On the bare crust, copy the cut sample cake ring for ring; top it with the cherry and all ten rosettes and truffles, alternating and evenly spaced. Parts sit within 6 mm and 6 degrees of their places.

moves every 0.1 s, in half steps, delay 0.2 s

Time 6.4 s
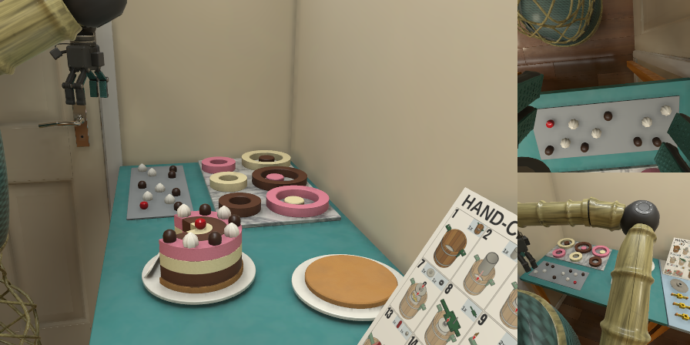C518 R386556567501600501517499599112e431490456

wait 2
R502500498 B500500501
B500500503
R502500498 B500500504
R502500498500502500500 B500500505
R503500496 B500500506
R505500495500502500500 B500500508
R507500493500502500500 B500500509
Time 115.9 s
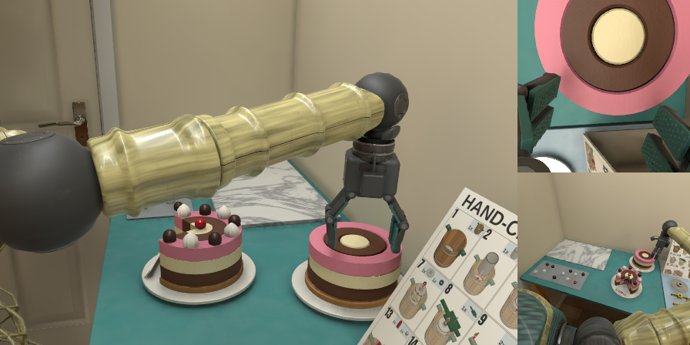C518 R547587422500600501600500492090e448539355

R503554486500490498500
R498562498498496498500
R495556503
R495542507
R495526507
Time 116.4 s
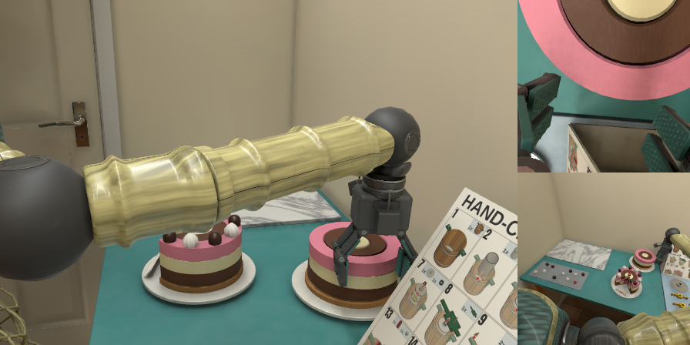C518 R549602416500600500600500502090e446543353

R495512507
hold
hold
hold
hold
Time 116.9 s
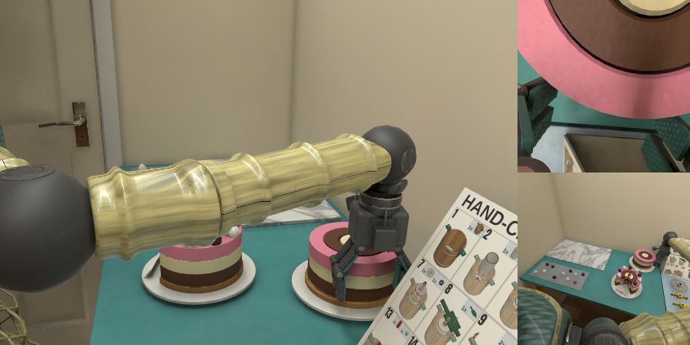C518 R549605416500600500600500502090e446543353

hold
hold
R498502502
hold
hold
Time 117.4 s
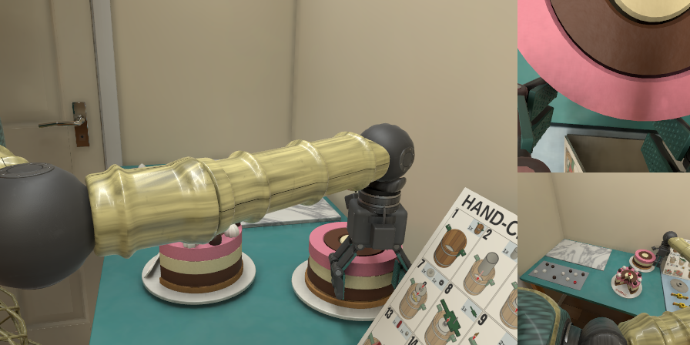C518 R548604417500600500600500502090e446543353

hold
R500504502
R497502506
R496500509
R496500509
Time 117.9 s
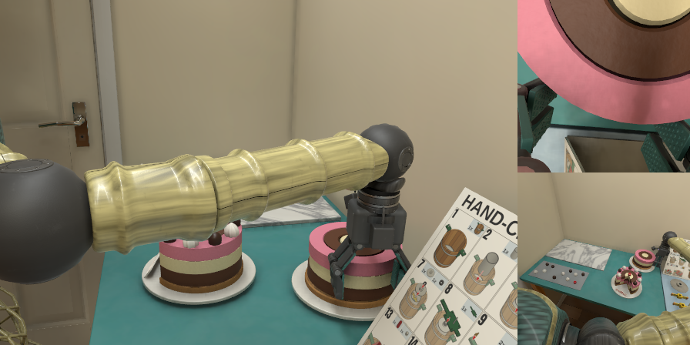C518 R548605418500600500600500502090e446543353

R496502509
R496502507
R496502507
R496502507
R496500507
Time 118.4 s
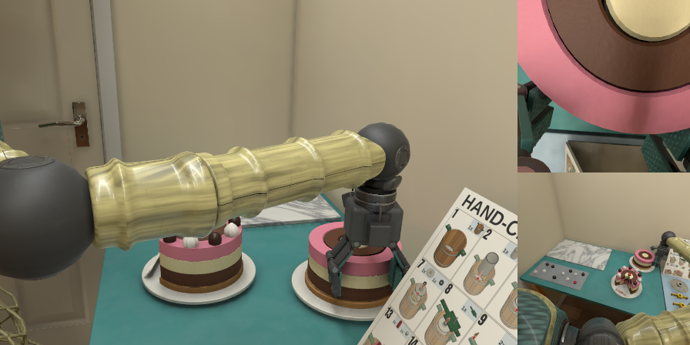C518 R547605419500600500600500501090e447543353

hold
hold
hold
hold
hold
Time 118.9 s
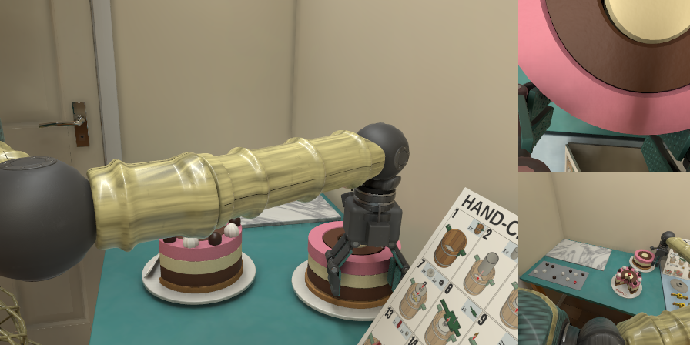C518 R547605420500600500600500501090e447543353

R497498506
hold
hold
hold
hold
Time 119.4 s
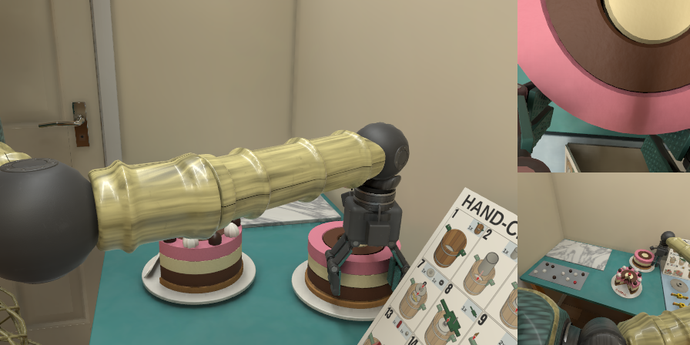C518 R547605420500600500600500501090e447542353

hold
R498498498
R500496492
R500480492
R498460498
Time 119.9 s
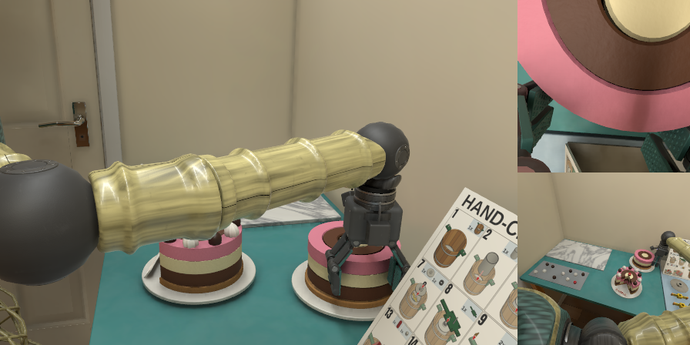C518 R547604419500600500600500502090e447543353

R498434502
R495414503
R485404515
R470408529500500502460
R449434551498500502460
